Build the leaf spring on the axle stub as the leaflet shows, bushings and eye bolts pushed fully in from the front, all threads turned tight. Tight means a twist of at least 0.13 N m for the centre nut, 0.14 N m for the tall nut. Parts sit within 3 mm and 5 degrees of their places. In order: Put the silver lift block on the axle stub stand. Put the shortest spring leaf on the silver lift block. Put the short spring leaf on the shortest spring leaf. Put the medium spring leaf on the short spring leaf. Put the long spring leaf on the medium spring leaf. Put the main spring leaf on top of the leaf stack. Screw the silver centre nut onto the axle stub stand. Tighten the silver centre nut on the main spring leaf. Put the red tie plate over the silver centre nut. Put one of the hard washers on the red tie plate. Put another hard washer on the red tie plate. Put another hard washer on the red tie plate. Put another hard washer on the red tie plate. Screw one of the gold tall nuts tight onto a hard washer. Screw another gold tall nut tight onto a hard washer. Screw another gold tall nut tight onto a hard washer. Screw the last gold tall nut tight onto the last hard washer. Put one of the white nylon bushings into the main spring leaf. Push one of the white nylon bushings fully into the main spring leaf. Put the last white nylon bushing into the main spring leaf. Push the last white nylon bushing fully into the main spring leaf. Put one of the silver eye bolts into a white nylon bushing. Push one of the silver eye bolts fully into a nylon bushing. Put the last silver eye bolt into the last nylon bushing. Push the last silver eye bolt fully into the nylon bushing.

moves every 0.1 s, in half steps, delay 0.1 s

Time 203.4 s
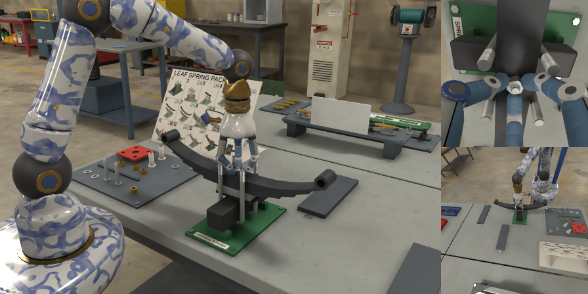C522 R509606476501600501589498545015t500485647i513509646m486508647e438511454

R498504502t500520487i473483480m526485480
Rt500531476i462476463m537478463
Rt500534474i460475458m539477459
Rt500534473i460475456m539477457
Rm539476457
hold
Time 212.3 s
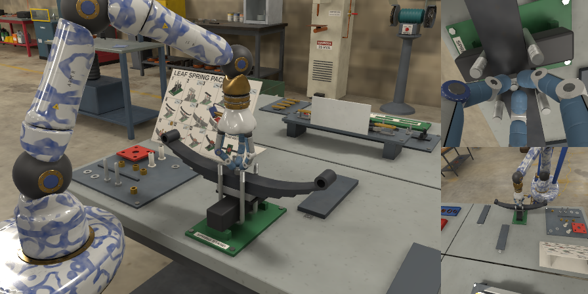C522 R509604476501600500598499522011t500487645i515503645m492511644e437511455

R502516496500476500500t500497502i500504501m495498502
R500514498
Ri500502501m497499501
hold
R500502500t500502500i501501500m501498500
Rt500507497i491495496m509494496
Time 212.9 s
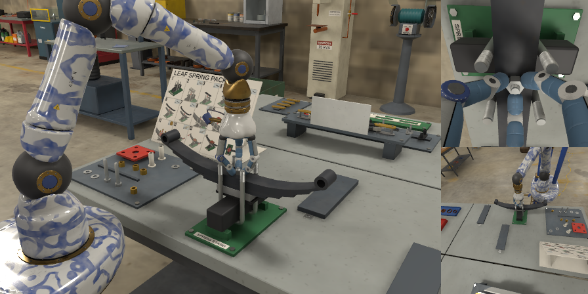C522 R510606476501600500592498540016t500484646i514508646m486509647e438512454

Rt500522488i473484481m527484481
Rt500533476i461477462m538478462
Rt500535472i459476456m540477455
Rm540477456
hold
Rt500533474m539477457
hold
R502498500500502500500
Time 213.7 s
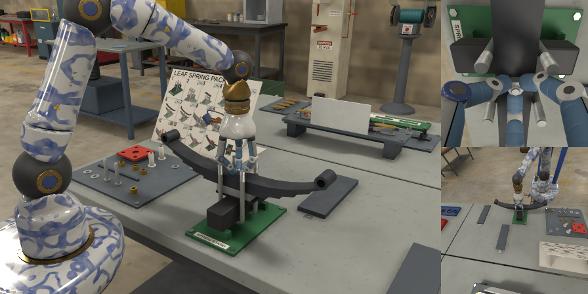C522 R509607476501600500592499540010t500488645i512507645m490507645e438512454

R502498500500514500500
R502498500500526500500
R502498500500534500500
R502498500500536500500
R502498502500536500500
